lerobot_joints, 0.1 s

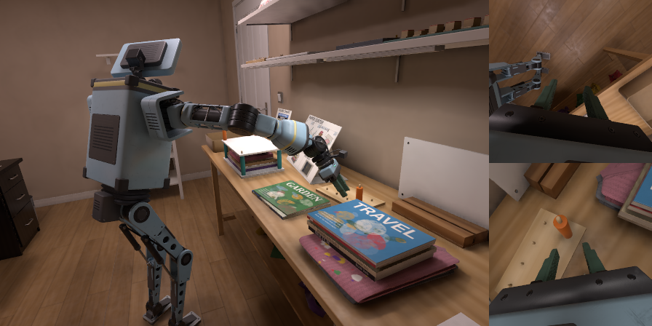R joints 115 86 -130 60 71 -43 71, 335 -865 68, 12 -56 -82, -98 -20 -1, 46. L joints 106 66 -65 126 104 -107 -29, 361 299 292, 0 -2 -100, 100 -2 0, 50. Torso joints 469. Base. Camera -669 -1200 535, 73 61 -31, 62 -78 -7
{"right_j1.pos": 114.8, "right_j2.pos": 86.0, "right_j3.pos": -129.8, "right_j4.pos": 59.8, "right_j5.pos": 71.3, "right_j6.pos": -43.1, "right_j7.pos": 71.1, "right_grip.pos": 42, "left_j1.pos": 106.2, "left_j2.pos": 66.3, "left_j3.pos": -65.4, "left_j4.pos": 126.4, "left_j5.pos": 103.7, "left_j6.pos": -107.4, "left_j7.pos": -29.0, "left_grip.pos": 46, "t1.pos": 469.0, "forward.pos": 0.0, "left.pos": 0.0, "turn_left.pos": 0.0}

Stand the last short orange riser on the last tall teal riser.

{"right_j1.pos": 113.3, "right_j2.pos": 84.0, "right_j3.pos": -130.0, "right_j4.pos": 56.1, "right_j5.pos": 75.1, "right_j6.pos": -41.7, "right_j7.pos": 68.5, "right_grip.pos": 42, "left_j1.pos": 106.2, "left_j2.pos": 66.2, "left_j3.pos": -65.4, "left_j4.pos": 126.3, "left_j5.pos": 103.7, "left_j6.pos": -107.4, "left_j7.pos": -29.0, "left_grip.pos": 46, "t1.pos": 469.0, "forward.pos": 0.0, "left.pos": -0.2, "turn_left.pos": 0.0}
